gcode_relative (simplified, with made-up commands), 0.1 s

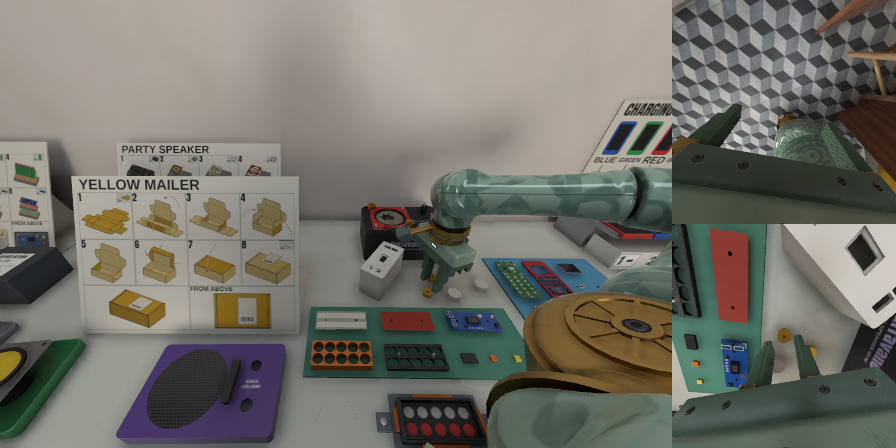R 311 -469 868, 1 0 -100, 91 -41 1, 28. L 380 327 640, 0 0 -100, 17 -99 0, 110. Base. Head -44 34. Camera 185 -62 1267, 60 -58 -56, -69 -72 0

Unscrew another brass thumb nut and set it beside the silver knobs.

T1 G91 G1 X4.2 Y-3.0 Z18.3 A0.0 B-0.1 C-6.7 S27.7
